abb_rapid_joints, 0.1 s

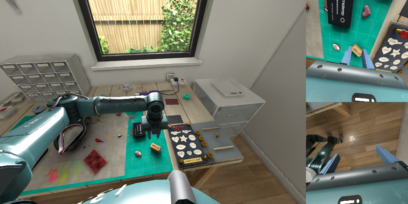R joints 108 106 -97 124 -88 102 0, 267 -460 213, -2 0 -100, 31 -95 -1, 110. L joints 70 27 -84 104 72 -92 94, 410 72 81, -1 2 -100, 33 -95 -2, 30. Torso joints 460. Base. Head 11 40. Camera 113 16 548, 75 15 -64, 19 -98 0
T_ROB_R: MoveAbsJ [108.0,106.4,-97.0,124.0,-88.0,102.5,0.1], vmax, fine, tool0;
T_ROB_R: g_MoveTo 110.0;
T_ROB_L: MoveAbsJ [70.1,27.3,-84.1,103.7,72.4,-92.1,94.4], vmax, fine, tool0;
T_ROB_L: g_MoveTo 29.7;
Set_torso [460.2];
Set_base [0.0,0.0,0.0];
Set_head [11.2,40.0];

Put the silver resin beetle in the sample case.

T_ROB_R: MoveAbsJ [108.0,106.4,-97.0,124.0,-88.1,102.4,0.0], vmax, fine, tool0;
T_ROB_L: MoveAbsJ [67.3,32.6,-82.3,111.1,70.8,-93.5,113.3], vmax, fine, tool0;
